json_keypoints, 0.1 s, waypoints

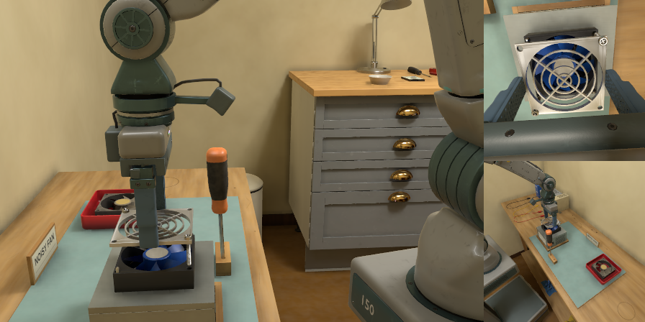R 461 -96 168, -1 0 -100, 21 98 -1, 91. Camera 504 438 408, -27 -91 -30, -96 28 0
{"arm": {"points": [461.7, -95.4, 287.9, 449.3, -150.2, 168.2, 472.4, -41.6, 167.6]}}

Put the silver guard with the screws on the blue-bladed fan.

{"arm": {"points": [462.0, -97.0, 280.8, 450.7, -147.0, 161.1, 471.6, -47.9, 160.6]}}
